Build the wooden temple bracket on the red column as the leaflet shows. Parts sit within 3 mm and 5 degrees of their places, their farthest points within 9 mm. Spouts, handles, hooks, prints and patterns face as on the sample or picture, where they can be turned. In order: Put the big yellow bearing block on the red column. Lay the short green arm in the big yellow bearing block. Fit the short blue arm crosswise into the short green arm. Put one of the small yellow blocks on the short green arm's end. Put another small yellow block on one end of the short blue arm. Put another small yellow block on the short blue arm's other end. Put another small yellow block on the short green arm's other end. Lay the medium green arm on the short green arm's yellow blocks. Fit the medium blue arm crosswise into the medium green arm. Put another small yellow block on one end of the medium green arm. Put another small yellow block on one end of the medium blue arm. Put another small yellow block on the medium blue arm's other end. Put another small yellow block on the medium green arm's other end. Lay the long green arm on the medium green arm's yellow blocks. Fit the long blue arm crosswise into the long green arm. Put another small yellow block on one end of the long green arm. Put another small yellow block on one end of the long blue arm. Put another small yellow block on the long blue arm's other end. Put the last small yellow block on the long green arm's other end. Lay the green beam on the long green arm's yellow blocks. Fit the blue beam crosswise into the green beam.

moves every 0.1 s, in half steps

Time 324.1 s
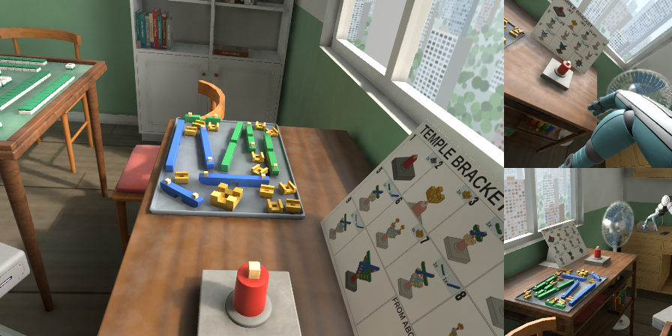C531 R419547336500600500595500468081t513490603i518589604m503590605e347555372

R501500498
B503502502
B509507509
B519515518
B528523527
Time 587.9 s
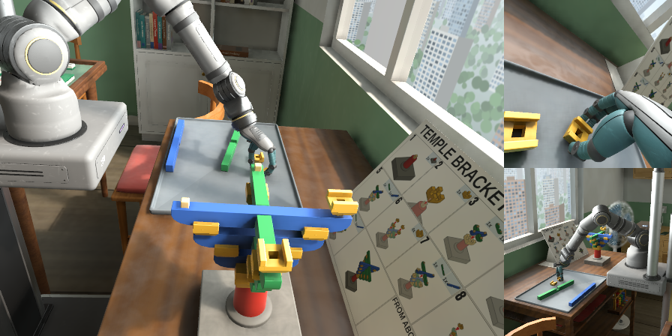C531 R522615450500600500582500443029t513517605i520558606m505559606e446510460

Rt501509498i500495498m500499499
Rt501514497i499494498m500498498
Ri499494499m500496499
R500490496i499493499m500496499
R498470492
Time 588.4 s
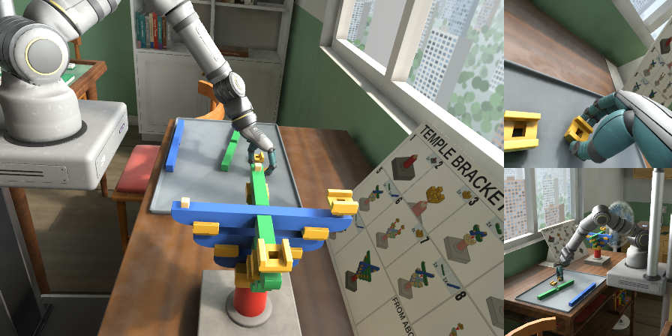C531 R522614450500600500582500443028t512518604i520558606m506559605e446510460

R493450473499504502500
R486436445499510502500
R479430418499516502500
R473430400502520501500
R468432393500524500500
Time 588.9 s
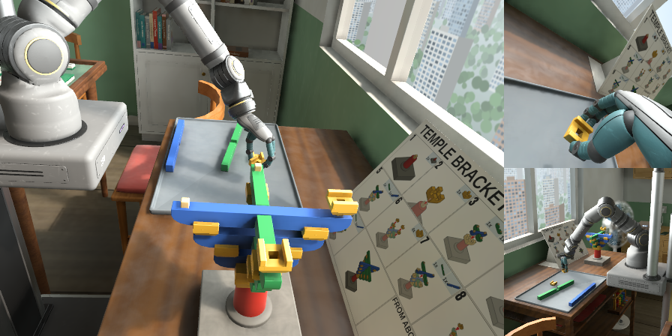C531 R520603441500600499579500438028t512518604i520558606m506559605e442499452

R468436388500526500500
R466438387500528500500
R467440386500530500500
R467440386500532500500
R467442386499532502500
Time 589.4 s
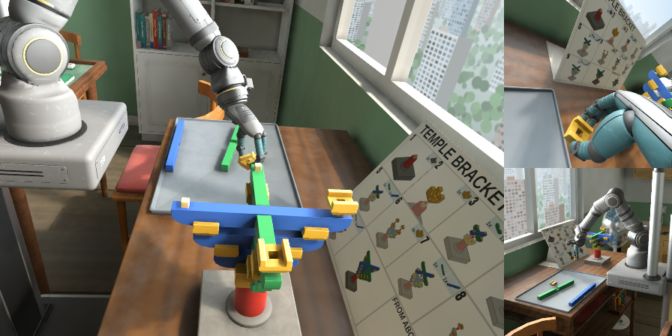C531 R513590417500600500565500424028t512518604i520558606m506559605e436488441

R467442386499532502500
R467442386500532500500t502511498
R467442386498534499500
R467442386498534499500
R467442386499534502500
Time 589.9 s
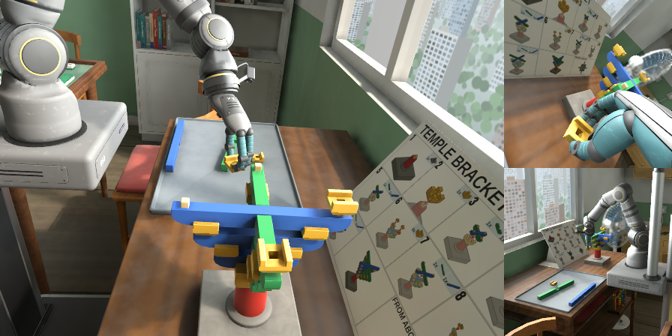C531 R505576390500600500542500409028t513518604i520558606m506559605e430483429

R467442386500532500500
R469442387500530500500
R467442386498530499500
R467442386499530502500
R467442386499528502500
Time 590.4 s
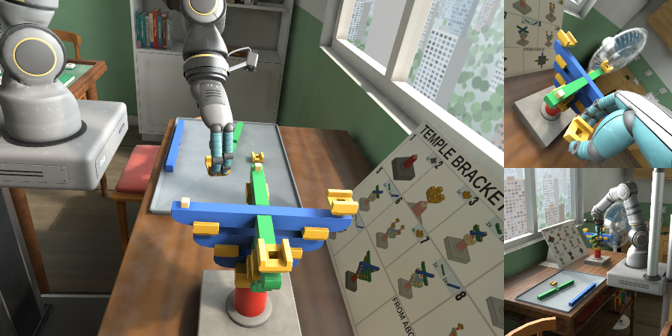C531 R499564368501600500522500403028t513518604i520558606m506559605e427481422

R468446388500526500500
R471450392498522499500
R474458406498520499500
R478470422497514501500
R488482446499510502500
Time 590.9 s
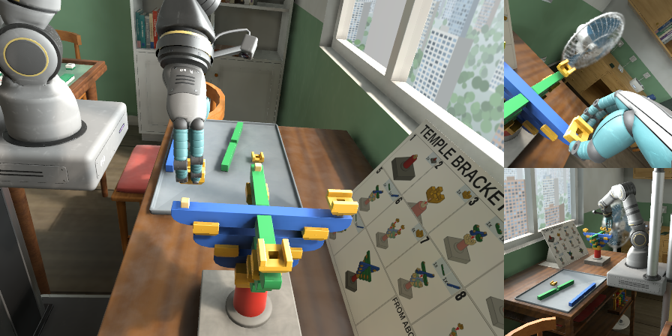C531 R492553344500600500504500400028t513518604i520558606m506559605e431482418

R494492471
R499498490500502500500
R499498497
hold
hold
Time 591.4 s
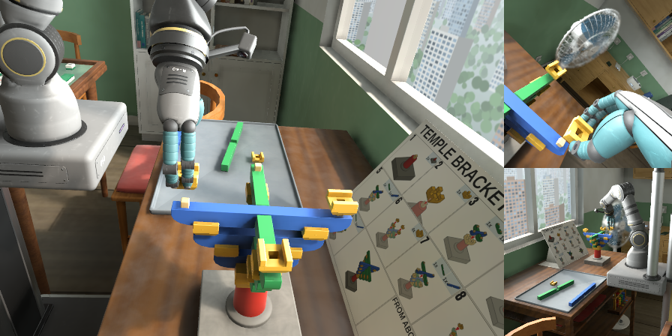C531 R491552340500600499502499400028t513518604i520558606m506559605e433482418

R501514503499502497500
R500528507498502496500
R500534507498502496500
R500532504
R502524501
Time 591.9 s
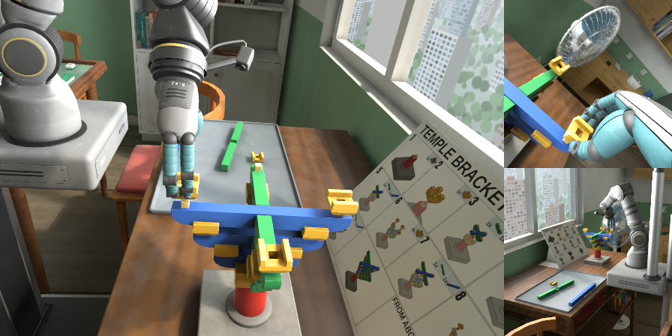C531 R491556341502600498501498400028t513518604i520558606m506559605e434483419

R500516500
R501510498
R501506498
hold
hold
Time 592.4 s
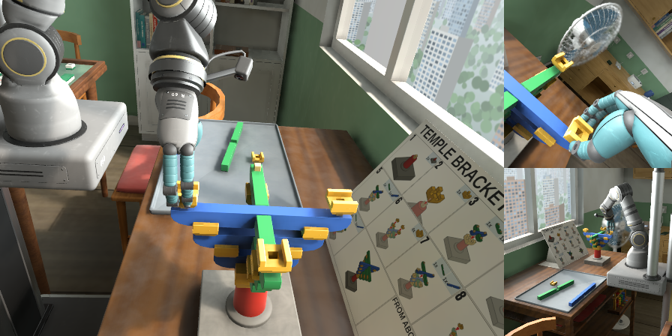C531 R491559341502600498500498400028t513518604i520558606m506559605e435483419

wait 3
R502502501
hold
hold
Rt503511498m499495498
hold
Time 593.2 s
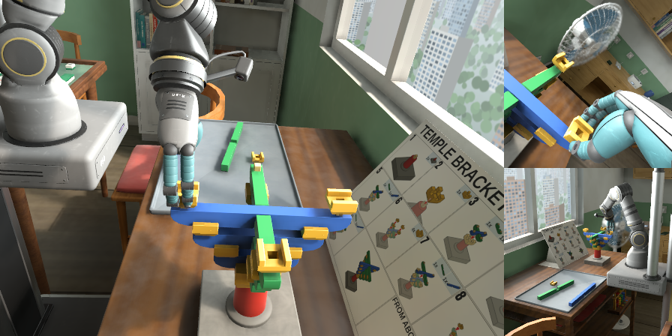C531 R491559341502600498500498400028t513518604i520558606m505559605e435483419

hold
Rt501506499i499496499m500498499
Rt499500500i501500500m501500500
Rt499499500i500501500m501502501
Rt499499500i500502500
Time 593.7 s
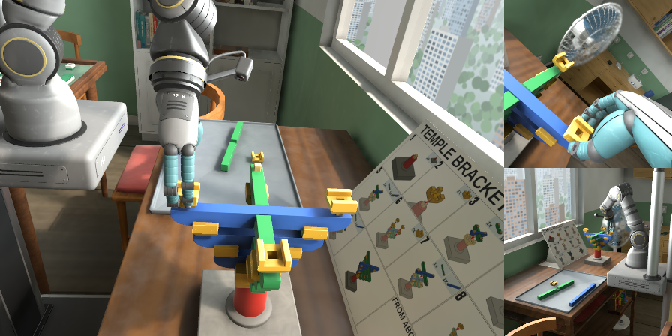C531 R491559341502600498500498400030t514517605i521559606m506559605e435483419

Rt499498500i500502500m500503500
Rt500497500i500503500m500503500
Rt500496500i500506500m500504500
Rt500498500
Ri500503499
hold
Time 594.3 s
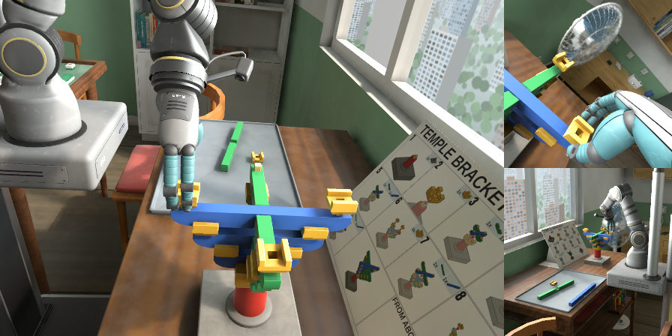C531 R491560341502600498500498400040t513513605i520565605m506564605e435483419

hold
hold
R501478503
R503460511500498500500m500502500
R511456544500490500500
R521472579500480500500
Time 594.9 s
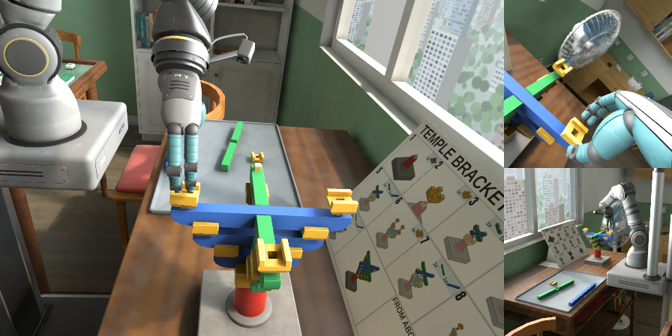C531 R492554345502600498504498400041t513513605i520566605m506566605e431482419

R527498608500470500500
R530520619502464501500
R530536622502458501500
R530542622501456503500
R530548622502454501500
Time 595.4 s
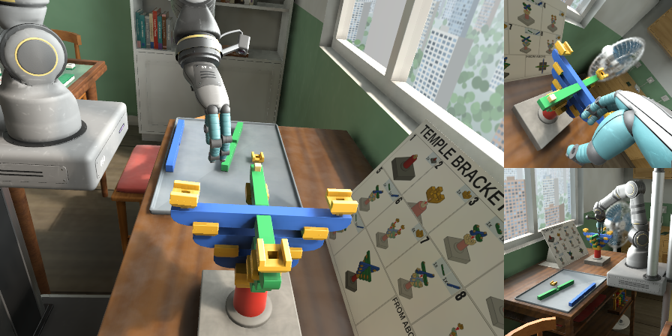C531 R498559371502600499532498405041t513513605i520566605m506566605e419479416

R530550619502452501500
R530552619502450501500
R531552618500448500500
R530552619500448500500
R530552619502448501500
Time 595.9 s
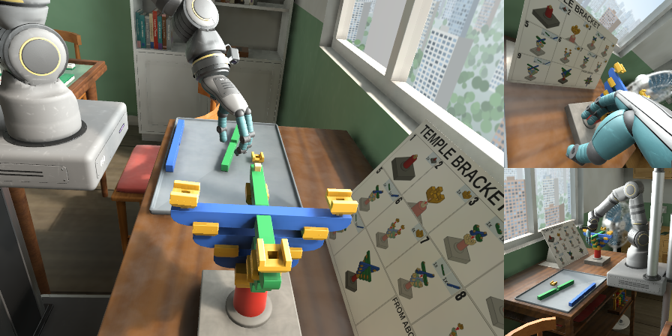C531 R504570397502600499564498424041t513513605i520566605m506566605e420479419

R531552618502448501500
R531552618502446501500
R529552617502446501500
R528552618502446501500
R530552619500448500500
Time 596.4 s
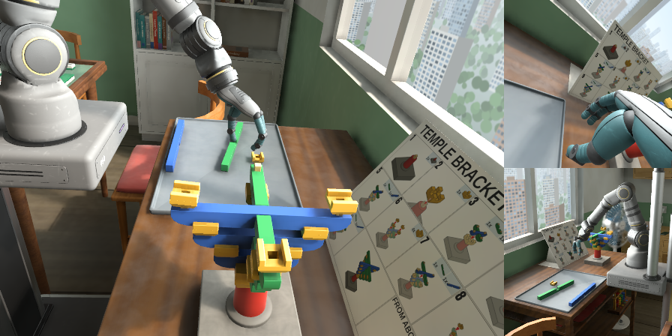C531 R509580420501600500587499451041t513513605i520566605m506566605e426481429

R531554618500450500500
R531552618500450500500
R529552617502452501500
R529552617502454501500
R529554617502456501500
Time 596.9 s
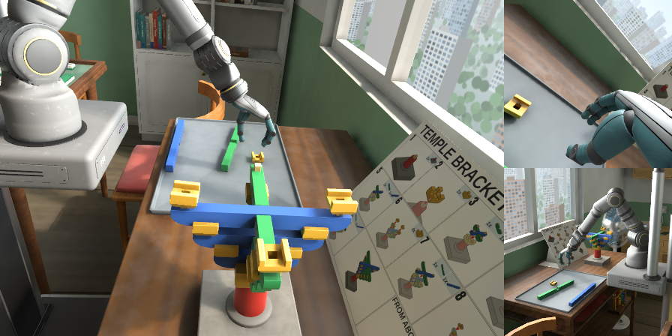C531 R516593448500600500599500489041t513513605i520566605m506566605e435489442

R529554612500460500500
R527552604500466500500
R523544583501474498500
R517536561501480498500
R509522536
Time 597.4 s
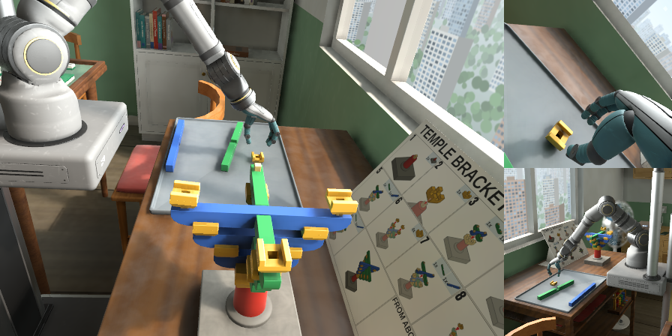C531 R520603467500600500599500510041t513513605i520566605m506566605e442498452

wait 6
R501498498
hold
hold
hold
R503516499
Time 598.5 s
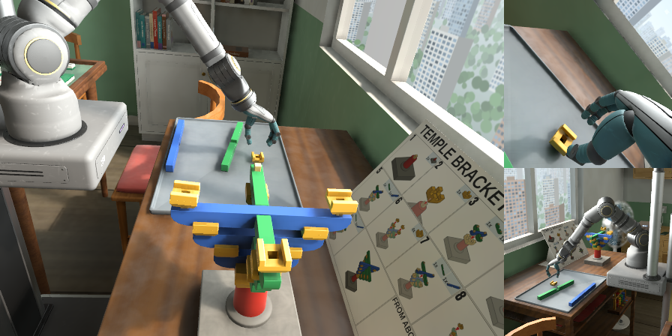C531 R521604469501600500599499512041t513513605i520566605m506566605e442500454

R504534498501500503500
R504548498
R504548498t500503500i500497500m500497500
R503538499t500505500i500495500m500495500
R501528498t500505500
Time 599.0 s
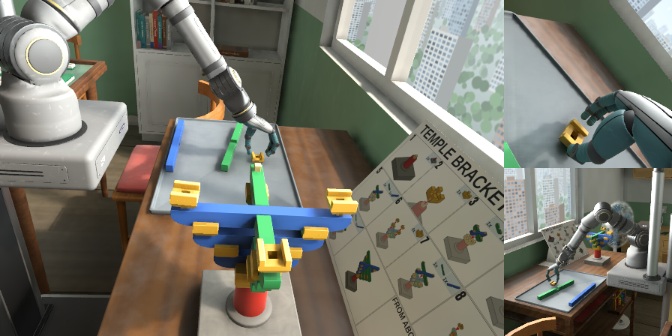C531 R521612469499600500599501512038t513514605i520564605m506565605e444507459

Rt500505500i500496500m500495500
Rt500504500i500496500m500495500
Rt500499500i500496500m500495500
Rt500502499i499500500m499499499
Rt500507499i499499500m499498499
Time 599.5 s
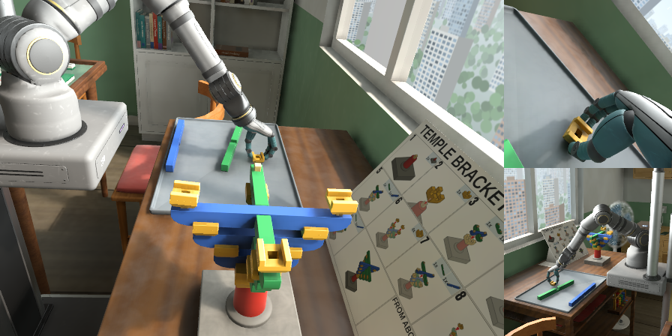C531 R521614469500600500599500512030t513516605i520559605m506559605e444509461

R498496499t501513497i499498499m499497498
R499478497i500496499m500496499
R500454496t500511498i500495499m500495499
R499424481i500494499
R496402463500504500500m500494498
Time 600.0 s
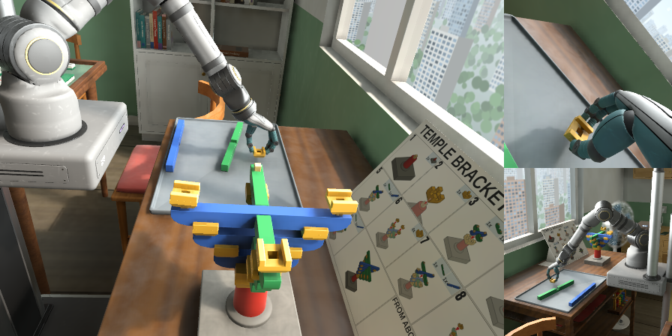C531 R521610468500600500599500512028t513520604i520560605m505560605e444503456

R496394440
R495396418501506498500
R493406401499506497500
R491416393498508499500
R489428385498508499500
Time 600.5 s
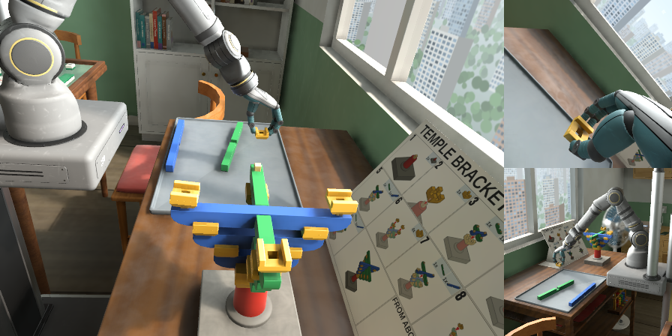C531 R520589454501600500600499508028t513519604i520559605m505560605e439487431

R489436380500506500500
R490442376500504500500
R491444374500504500500
R492448375
R491450377
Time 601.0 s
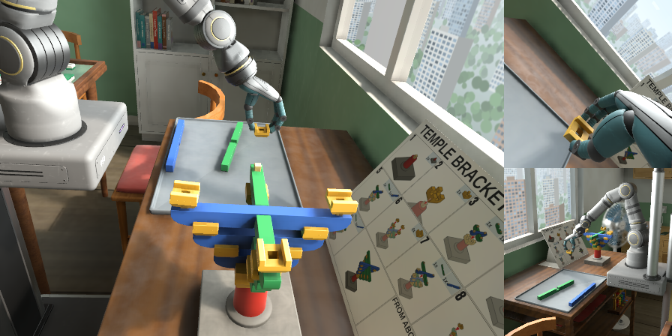C531 R518574425502600500600498504028t513519604i520559605m505560605e429481414

R492450375
R492448372
R490448371
R490448371e475500467
R490450371
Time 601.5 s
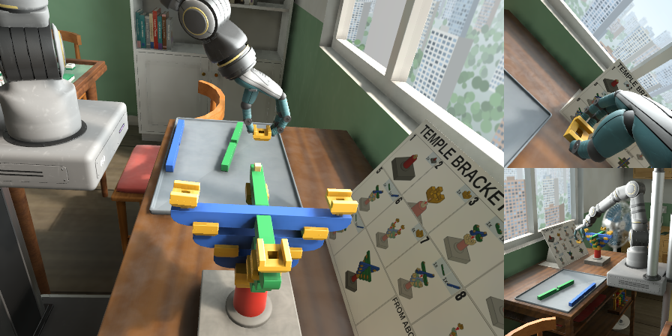C531 R516563399502600499600498504028t513519604i520559605m505560605e421480407

R491452369
R491454374
R489458380
R493468398
R494480420
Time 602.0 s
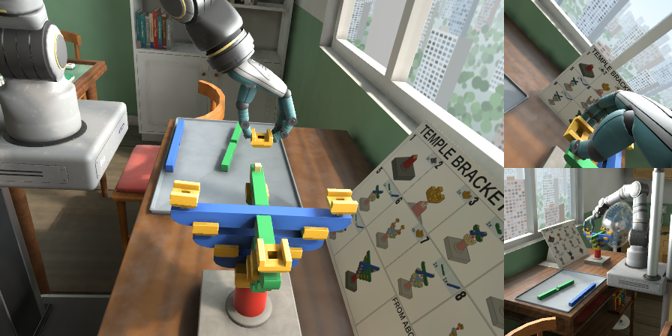C531 R514554373502600500600498504028t513519604i520559605m505560605e419482398

R496492451
hold
hold
hold
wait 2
R502500501
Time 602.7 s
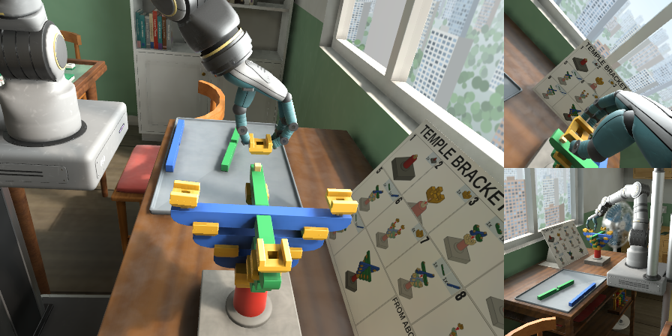C531 R514553367502600499600498504028t513519604i520559605m505560605e419483395

R503500502
hold
hold
hold
R503512499502500501500
R505524499
